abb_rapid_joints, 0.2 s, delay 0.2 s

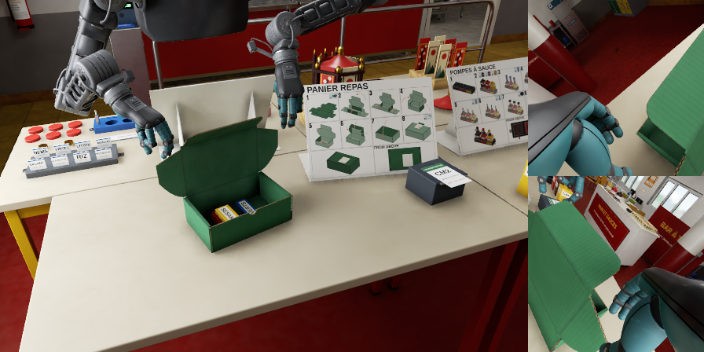R joints -12 27 8 133 46 -79 -18, 415 -255 1035, 8 5 -100, 82 56 9, 40, tips 15 19 125, 23 74 126, 6 74 126, -10 40 66. L joints 88 44 -105 126 48 -68 77, 441 79 1058, -9 2 -100, -96 26 10, 40, tips 15 -19 124, 24 -74 125, 6 -74 125, -10 -40 66. Torso joints 484. Base. Camera 1310 -397 1474, -78 37 -51, 44 90 -3
T_ROB_R: MoveAbsJ [-12.2,27.0,8.4,133.1,46.4,-79.1,-17.9], vmax, fine, tool0;
T_ROB_R: g_MoveTo 39.9;
T_ROB_R: Set_thumb [15.0,19.4,124.7];
T_ROB_R: Set_index [23.4,74.1,125.6];
T_ROB_R: Set_middle [6.1,74.5,125.6];
T_ROB_R: Set_ring [-9.9,40.1,66.5];
T_ROB_L: MoveAbsJ [87.9,44.3,-104.6,126.1,47.8,-68.1,77.3], vmax, fine, tool0;
T_ROB_L: g_MoveTo 40.1;
T_ROB_L: Set_thumb [15.1,-19.2,124.5];
T_ROB_L: Set_index [23.8,-74.4,125.5];
T_ROB_L: Set_middle [6.0,-74.2,125.2];
T_ROB_L: Set_ring [-9.7,-40.0,65.9];
Set_torso [484.0];
Set_base [0.0,0.0,0.0];

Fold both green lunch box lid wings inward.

T_ROB_R: MoveAbsJ [-12.2,27.0,8.2,132.9,46.2,-78.9,-18.0], vmax, fine, tool0;
T_ROB_R: g_MoveTo 39.8;
T_ROB_R: Set_thumb [15.2,19.1,124.7];
T_ROB_R: Set_middle [6.1,74.1,125.7];
T_ROB_R: Set_ring [-9.9,40.1,66.8];
T_ROB_L: MoveAbsJ [82.2,49.7,-110.5,137.5,25.3,-66.1,84.0], vmax, fine, tool0;
T_ROB_L: Set_thumb [14.9,-18.6,124.7];
T_ROB_L: Set_middle [6.0,-74.3,125.2];
T_ROB_L: Set_ring [-9.7,-39.9,65.1];
Set_torso [485.5];
Set_base [0.0,0.1,0.0];
